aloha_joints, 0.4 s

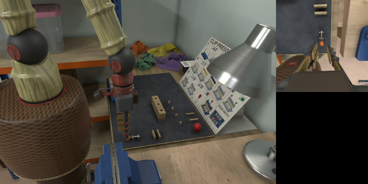R joints 30 -3 42 118 1 23 -34, 345 -180 30, 0 1 -100, 5 -100 -1, 30. Torso joints 251. Camera 309 -720 551, 13 83 -55, 99 -15 0
[0.528, -0.049, 0.725, 2.067, 0.022, 0.402, -0.595, 0.22, 0.251]

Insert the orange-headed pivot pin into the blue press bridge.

[0.524, -0.048, 0.731, 2.068, 0.010, 0.388, -0.582, 0.22, 0.251]
